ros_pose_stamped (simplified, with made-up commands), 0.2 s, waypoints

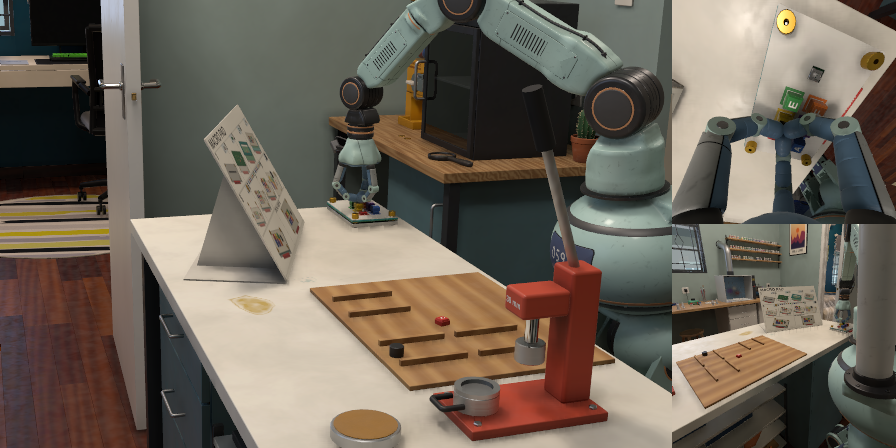R 321 -483 42, -1 0 -100, -98 18 1, 0, tips 0 -9 131, 7 4 130, -7 3 130. Base. Camera 1094 1587 590, -32 -91 -26, -95 32 2
pose: {position: {x: 0.3208, y: -0.4827, z: 0.0415}, orientation: {x: 0.641, y: -0.768, z: -0.002, w: 0.001}}
gripper: {position: 0.0005}
thumb: {thumb_x: 0.0000, thumb_y: -0.0092, thumb_z: 0.1307}
index: {index_x: 0.0075, index_y: 0.0036, index_z: 0.1304}
middle: {middle_x: -0.0066, middle_y: 0.0028, middle_z: 0.1304}
base: {forward: 0.0000, left: 0.0000, turn_left: 0.000}

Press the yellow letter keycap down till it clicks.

pose: {position: {x: 0.3208, y: -0.4827, z: 0.0335}, orientation: {x: 0.641, y: -0.768, z: -0.003, w: 0.000}}
gripper: {position: 0.0000}
thumb: {thumb_x: 0.0000, thumb_y: -0.0112, thumb_z: 0.1327}
index: {index_x: 0.0095, index_y: 0.0056, index_z: 0.1324}
middle: {middle_x: -0.0086, middle_y: 0.0048, middle_z: 0.1324}
base: {forward: -0.0003, left: 0.0001, turn_left: 0.000}
